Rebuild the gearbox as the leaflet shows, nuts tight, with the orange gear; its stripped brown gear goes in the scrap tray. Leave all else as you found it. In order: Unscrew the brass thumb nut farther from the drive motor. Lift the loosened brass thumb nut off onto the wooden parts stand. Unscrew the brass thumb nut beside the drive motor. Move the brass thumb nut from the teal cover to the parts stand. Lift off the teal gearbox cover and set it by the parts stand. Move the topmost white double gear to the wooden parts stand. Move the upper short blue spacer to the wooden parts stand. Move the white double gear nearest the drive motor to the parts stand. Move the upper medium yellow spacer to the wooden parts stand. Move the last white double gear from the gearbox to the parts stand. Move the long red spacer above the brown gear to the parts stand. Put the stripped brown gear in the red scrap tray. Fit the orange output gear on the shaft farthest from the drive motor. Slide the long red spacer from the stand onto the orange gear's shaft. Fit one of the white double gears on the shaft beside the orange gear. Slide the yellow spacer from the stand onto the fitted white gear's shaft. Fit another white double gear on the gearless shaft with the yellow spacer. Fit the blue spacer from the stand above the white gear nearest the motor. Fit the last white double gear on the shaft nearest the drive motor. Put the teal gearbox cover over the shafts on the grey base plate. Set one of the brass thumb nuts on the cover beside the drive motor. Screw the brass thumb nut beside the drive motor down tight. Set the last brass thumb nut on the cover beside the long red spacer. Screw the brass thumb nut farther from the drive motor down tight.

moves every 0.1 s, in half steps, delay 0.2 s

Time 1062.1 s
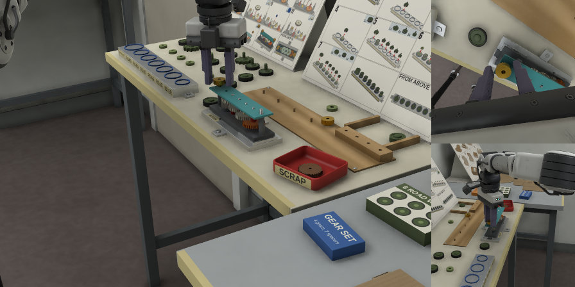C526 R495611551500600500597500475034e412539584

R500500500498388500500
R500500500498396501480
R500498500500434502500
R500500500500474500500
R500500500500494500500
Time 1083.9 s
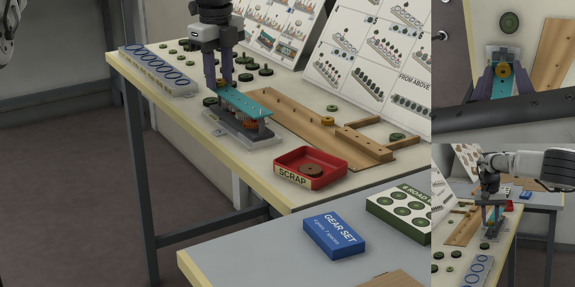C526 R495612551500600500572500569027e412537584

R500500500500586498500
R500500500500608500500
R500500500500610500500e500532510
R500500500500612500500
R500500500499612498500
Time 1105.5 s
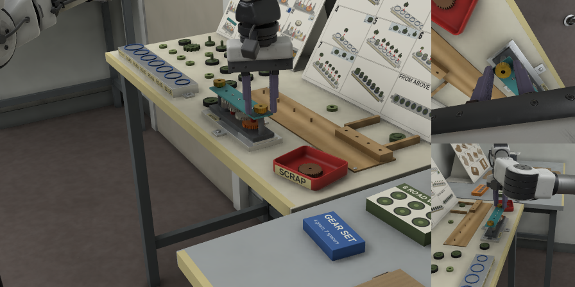C526 R513611513500600500401500488034e447555574

R498500500500390502500e498490500
R500500500500390500500
R502500500500388500500
R500500500500388500500
R500500500500390500500
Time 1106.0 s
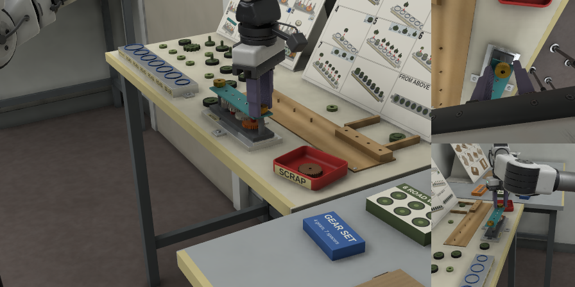C526 R513612512500600501457500410034e447552573

R500500500500390500500
R500500500500390500500e499488498
R500500500500388500500
R500500500500388502500
R500500500500390502500
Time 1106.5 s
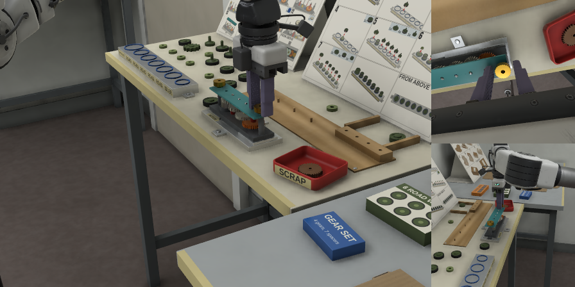C526 R513612512500600500554500416034e446547572

R500500500500390500500
R500500500500390500500
R500498500500390500500
R500500500500396500481e497480495
R500500500500434500500
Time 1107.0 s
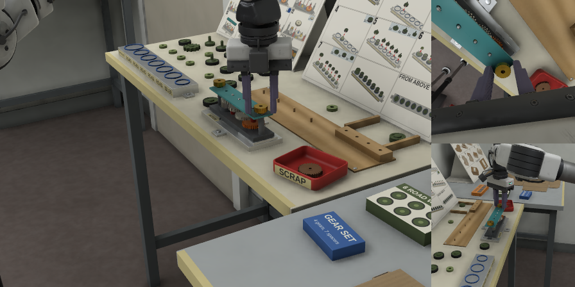C526 R513611513500600500600500502034e446541571

R500500500500474500500
R500500500500494500500
R500500500500506500500
R500500500500544500500
R500500500500586500500
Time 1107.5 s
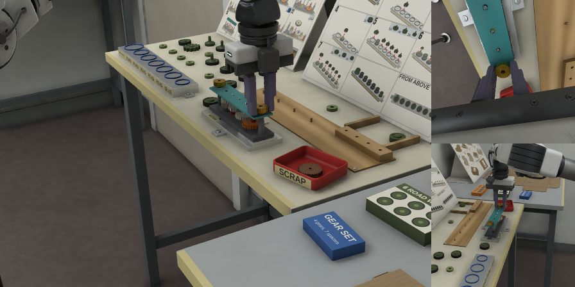C526 R513611512500600500592500540024e445538570

R500500500500606500500
R500500500500610500500
R500500500500612500500
R500500500500612500500
R500500500500612498500
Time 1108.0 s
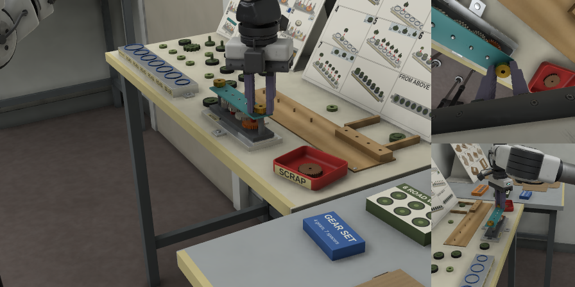C526 R513611513499600500588500452023e446543572

R500500500499612498500
R500500500500612500500
R500500500500610500500e503526505
R500500500498610500500
R500500500498612500500
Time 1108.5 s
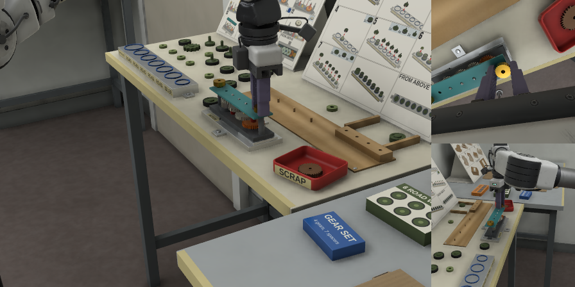C526 R513612513499600501515501401023e447548573

R500500500499612498500
R500500500499612498500
R500500500500612500500
R500500500500612500500
R500500500500610500500
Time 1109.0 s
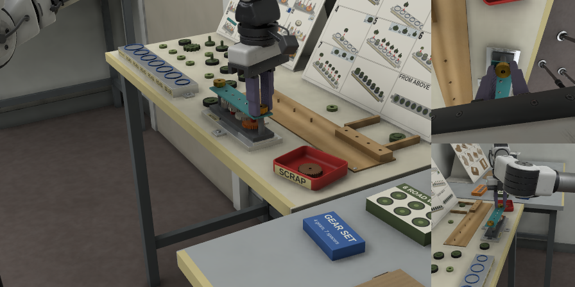C526 R513612513500600500424500435023e447553574

R500500500500610500500
R500500500500612500500
R500500500500612500500
R500500500500612500500
R500500500500612498500e502520500
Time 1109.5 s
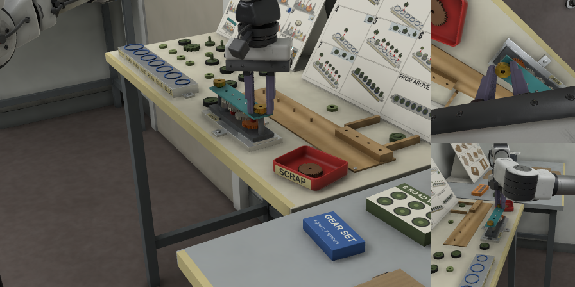C526 R513612513500600500405500531023e447556574

R500500500500612498500
R500500500500610500500
R500500500500610500500
R500500500498612500500
R500500500499612498500
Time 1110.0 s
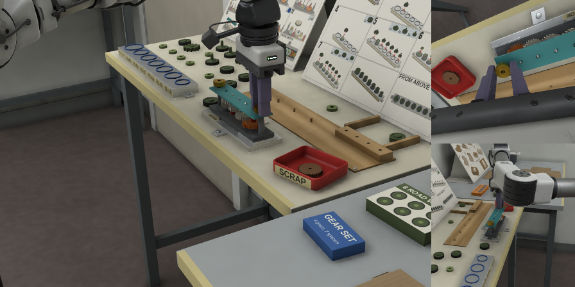C526 R513612513500600500476500597023e448560574

R500500500499604498500
R500500500500566500500
R500500500500526500500
hold
hold
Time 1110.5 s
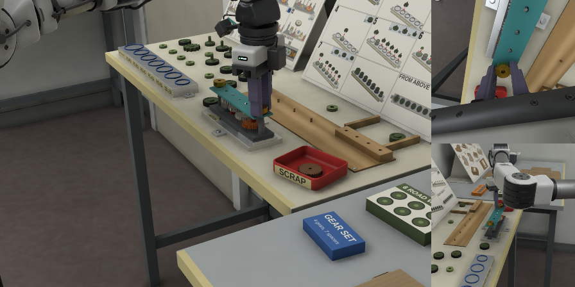C526 R513612512500600500553500585023e447562574

R500500500500498500511
hold
R500500500500498500500
R500500500500490500500
R500500500500454500500
R500500500500414500500
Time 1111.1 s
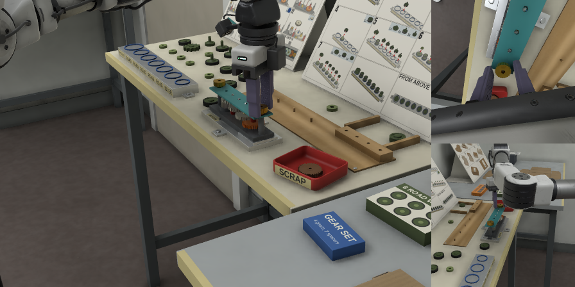C526 R513612513500600500553500585034e447562574

R500498500500394502500
R500498500500390502500e500498500
R500500500500388500500
R500502500500388500500
R500500500500390500500
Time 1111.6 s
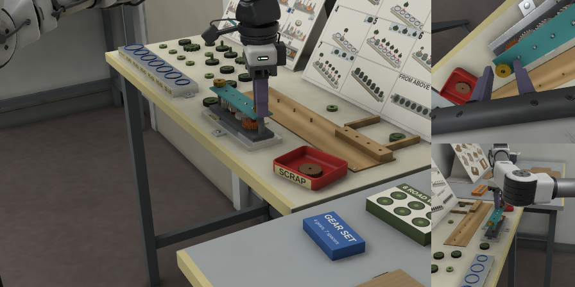C526 R513611513500600500484500599034e447560574

R500500500500390500500
R500500500500390500500
R500500500500390502500
R500500500500388502500
R500500500500388500500
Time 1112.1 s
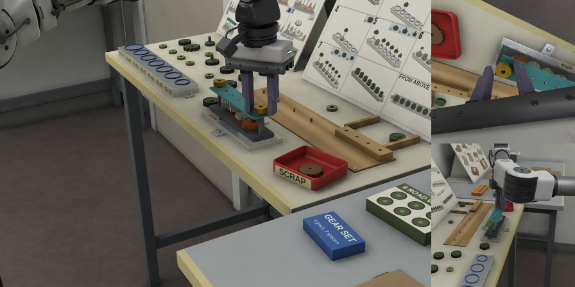C526 R513612512500600501408500538034e447557574

R500500500500390500500e498490500
R500500500500390500500
R500500500500388500500
R500500500500388500500
R500500500500390500500
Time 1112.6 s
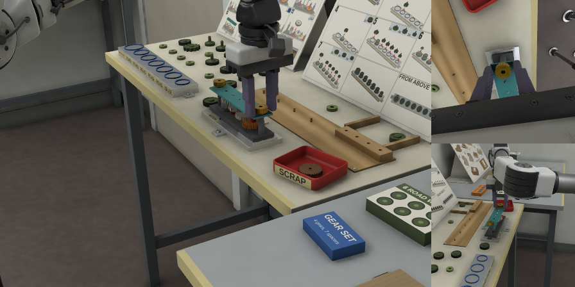C526 R513612512500600500419500442034e447554573

R500500500500390500500e498490500
R500500500500390500500
R500500500500390500500
R500500500500390500500
R500500500500388500500
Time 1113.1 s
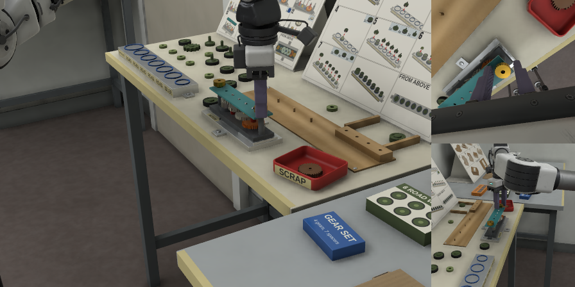C526 R513612512500600500507500400034e447550573

R500500500500388502500
R500500500500390502500
R500500500500390500500
R498500500500390500500e497482497
R500498500500390500500
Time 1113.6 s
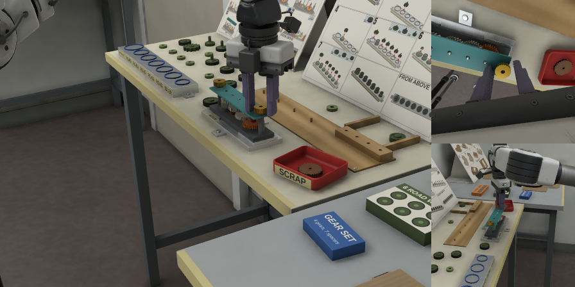C526 R514612512499600500588500453034e446544572

R500500500500396500480
R500500500500432500500
R500500500500474500500
hold
R500500500500506500500
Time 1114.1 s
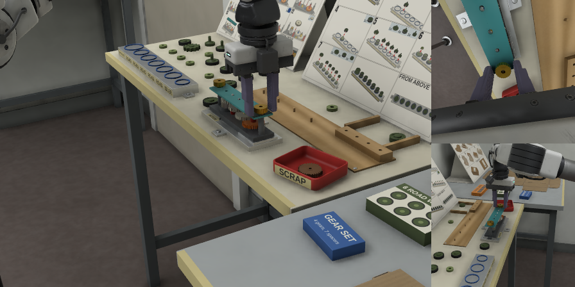C526 R513612512500600500592500539029e445538570

R500500500500544500500
R500500500500586500500
R500500500500606500500
R500500500500610498500
R500500500500612498500
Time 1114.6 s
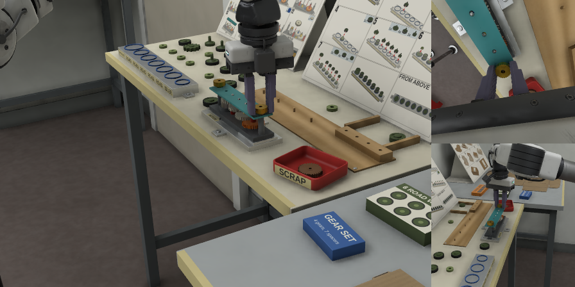C526 R513612512500600500599500511023e446540571

R500500500500612500500e503530507
R500500500500612500500
R500500500499612498500
R500500500499612498500
R500500500498612500500
